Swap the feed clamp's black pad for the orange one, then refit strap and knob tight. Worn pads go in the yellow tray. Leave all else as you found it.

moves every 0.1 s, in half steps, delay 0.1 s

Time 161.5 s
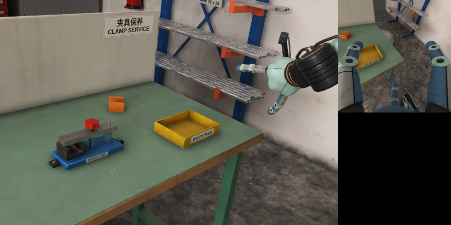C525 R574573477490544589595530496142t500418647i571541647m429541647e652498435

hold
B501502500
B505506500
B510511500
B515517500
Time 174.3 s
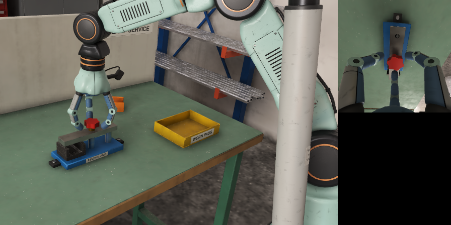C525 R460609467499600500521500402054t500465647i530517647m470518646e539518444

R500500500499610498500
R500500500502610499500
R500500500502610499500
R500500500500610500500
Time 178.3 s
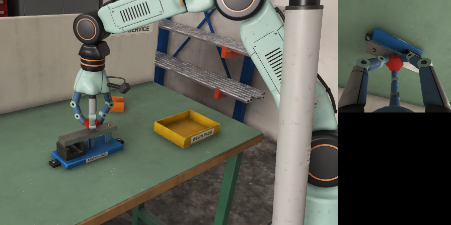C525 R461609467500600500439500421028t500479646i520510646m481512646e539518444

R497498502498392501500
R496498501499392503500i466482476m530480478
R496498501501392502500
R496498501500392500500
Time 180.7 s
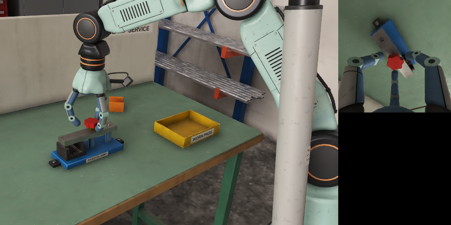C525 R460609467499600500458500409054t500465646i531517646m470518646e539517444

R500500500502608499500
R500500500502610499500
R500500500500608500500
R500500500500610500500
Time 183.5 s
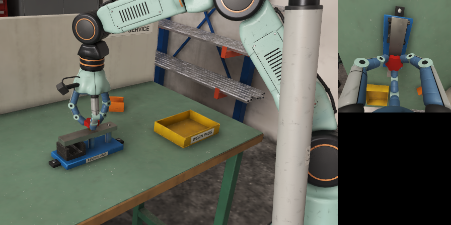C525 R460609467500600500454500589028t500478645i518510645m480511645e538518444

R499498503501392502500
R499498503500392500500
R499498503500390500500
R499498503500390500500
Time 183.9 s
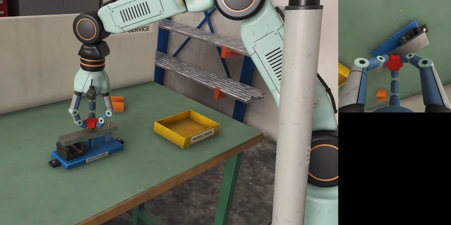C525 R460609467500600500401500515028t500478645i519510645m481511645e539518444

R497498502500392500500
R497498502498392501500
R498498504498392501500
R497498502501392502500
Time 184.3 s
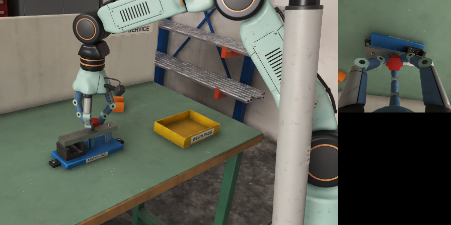C525 R460609467500600500416500446028t500478645i520510645m481512645e539518444

R497498502501392502500i470485480
R497498502500390500500
R497498502500392500500
R498498501499392503500
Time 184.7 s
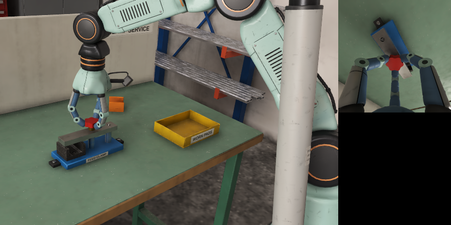C525 R460609467500600500484500401028t500478645i520510645m482512645e539518444

R498498501499392503500
R497498502500390500500t500518491i476488486m522485486
R497498502500396500500t500506497i491495496m508495496
R498498501498408501500t500499500i501500500m500501500
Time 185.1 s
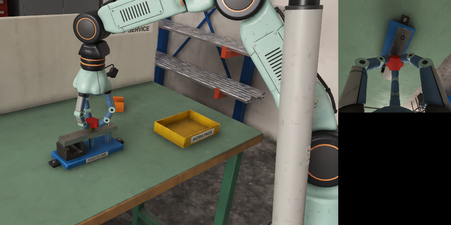C525 R460609467501600500569499428028t500478645i520511645m481512645e538518444

R498498501499444503500t500496500i503501500m498501500
Rt500495500i505501500m497502500
R500500500500498500500t500489501i510504500m491504500
R500500500i509505500m490504500
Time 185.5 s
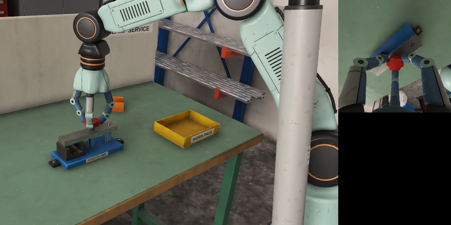C525 R460609467500600500590500456036t500474645i523512646m478514646e539518444

Rt500493501i506505501m493503501
Rt500497501
R500500500500508500500i500501501
R500500500500542500500
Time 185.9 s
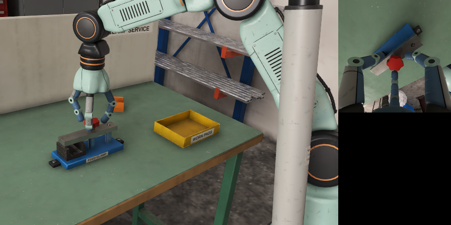C525 R460609467500600500589500455054t500465646i531518646m469518647e539518444

R500500500502578499500
R500500500502598499500
R500500500500604500500
R500500500500610500500
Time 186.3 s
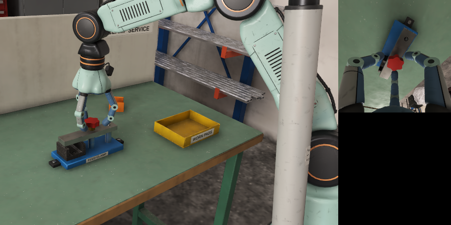C525 R460609467500600500557500418054t500465647i530518647m469518647e539518444

R500500500500610500500
R499500498500610500500
R500500500500608500500
R500500500499608498500
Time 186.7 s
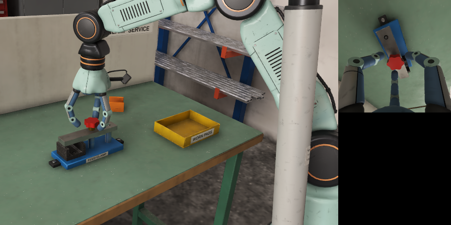C525 R460609467499600500477500403054t500465647i530518647m469518647e539517444

R500500500499608498500
R500500500502610499500
R500500500502610499500
R500500500500608500500
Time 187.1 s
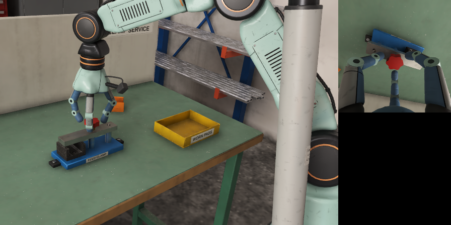C525 R460609467500600501408500461054t500465647i530518647m469518647e539518444

R500500500500606500500
R500500500500608500500
R500500500500610500500
R500500500500608500500
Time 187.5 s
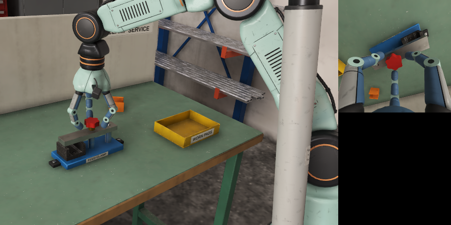C525 R460609467500600500405500532054t500465647i530518647m469518647e539518444

R500500500500608500500
R500500500500608500500
R500500500500610500500
R500500500500608500500
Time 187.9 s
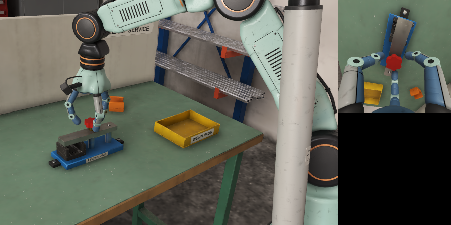C525 R460609467500600500460500592054t500465647i530518647m469518647e539518444

R500500500502610499500
R500500500502610499500
R500500500500608500500t500506500i495497500m505497500
R500500500500604500500t500512500i489494500m511494500
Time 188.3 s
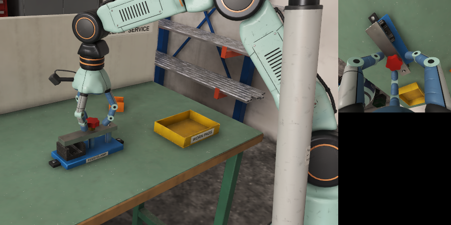C525 R460609467500600500549500587054t500465647i530517647m470518647e539518444

R500500500500594500500t500512500i489494500m511494500
R500500500500556500500t500511500i489494500m511493500
R500500500500512500500t500506497i492495496m509495496
R500500500500462500500t500514493i482490490m519488489
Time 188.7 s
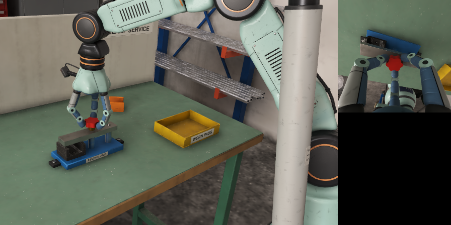C525 R460609467500600500587500549032t500477647i520512647m478514648e539518444

R500500500500420500500t500518490i478487485m523485484
R500498500500400500500m523486486
R500498500500392500500t500519491i478487486m525486485
R500498500498390501500t500522489i475485484m528485482
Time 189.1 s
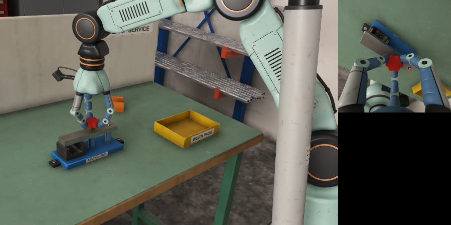C525 R460609467501600500554500584028t500478646i518511645m479512646e538518444

R500498500498392501500t500524486i472483480m531483478
R499498503501392502500t500525486i471483479m532482477
R499496503501392502500
R499496503500390500500
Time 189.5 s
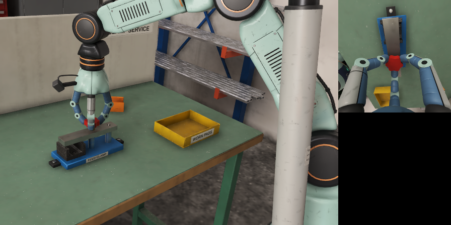C525 R460609467500600500464500593028t500478646i518510645m480511646e539518444

R499496503500390500500
R499496503498392501500
R499496503498392501500
R499496503501390502500
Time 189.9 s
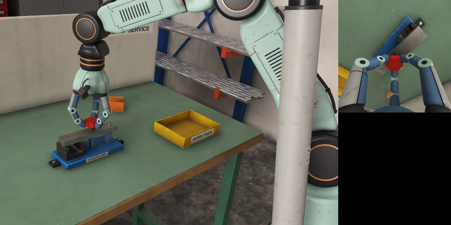C525 R460609466500600500407500537028t500478646i519510645m480511645e539518444

R498496504501388502500
R498496504500390500500
R498496504500390500500
R497496502499390503500i469484479m530482479
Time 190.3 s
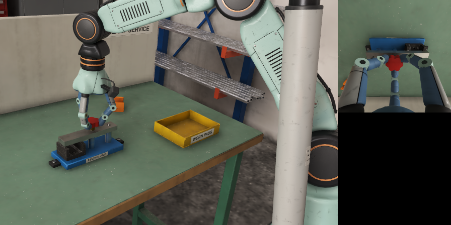C525 R460609467501600500411500455028t500478645i519510645m481512645e539518444

R497496502499390503500
R497496502500392500500
R497496502500392500500
R497496502499390503500
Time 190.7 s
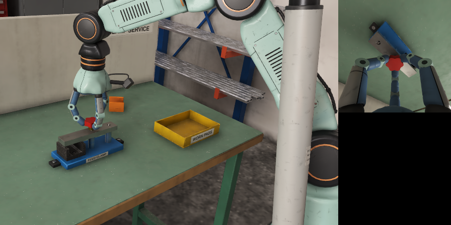C525 R460609467500600500463500407028t500478645i519510645m481512645e539518444

R497496502499392503500
R496496501500390500500
R496496501500392500500t500519490i475487485m523484485
R497496499498396501500t500507497i491495496m509494496
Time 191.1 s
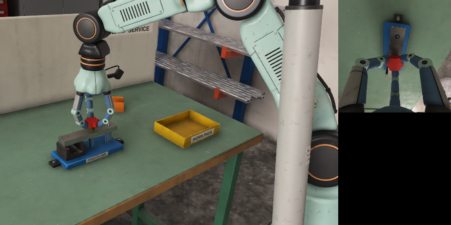C525 R460609467501600500544500410028t500479645i519511646m481513646e539518444

R497496499499406503500t500499500i501500500m499500500
R497498499499444503500t500497500i503501500m498502500
R498498501500480500500t500495500i504501500m497502500
Rt500488501i510505500m491505500
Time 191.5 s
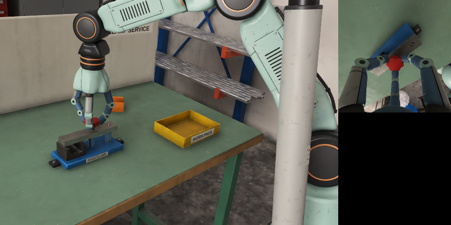C525 R460609467500600500589500454032t500477645i521513646m479514646e539518444

R500500500i510505500m490505500
Ri507504500m493503500
Ri502502500m497500500
R500500500500508500500
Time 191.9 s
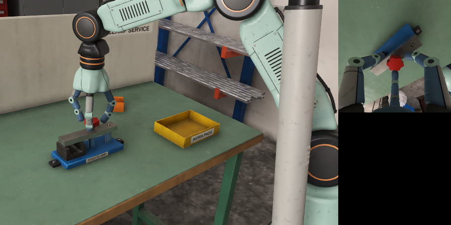C525 R460608467500600500590500456053t500466646i530517646m470518646e539518444

R500500500500542500500
R500500500500578500500
R500500500500600500500
R500500500500606500500
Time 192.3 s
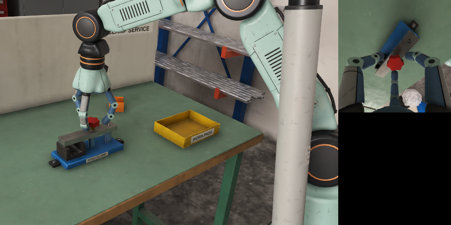C525 R460608467500600500571500430054t500465646i530518646m470517646e539518444

R500500500500608500500
R500500500502610499500
R500500500501610497500
R500502500500610500500
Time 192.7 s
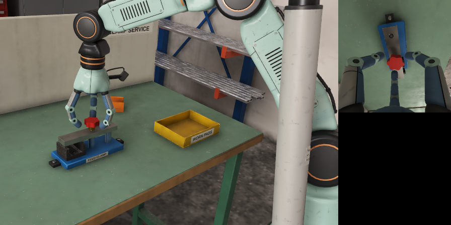C525 R460608467500600500487500401054t500465646i530518646m470517646e539518444

R500500500500608500500
R502500499500610500500
R500500500500610500500
R500500500500608500500
